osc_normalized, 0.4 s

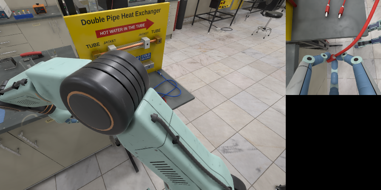R 455 226 983, 7 -49 -87, -81 48 -33, 12, tips 0 -17 147, 11 9 145, -8 9 143. Base. Head -31 46. Camera 44 169 1462, 59 -36 -72, -52 -86 0

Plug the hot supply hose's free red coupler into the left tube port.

[0.135, -0.280, 0.478, 0.515, -0.336, -0.378, 1.00, 0.000, 0.000, 0.000, 0.000, 0.000, 0.000, 0.000, 0.000, 0.000, 0.000, 0.000, 0.000, 0.000, 0.000]
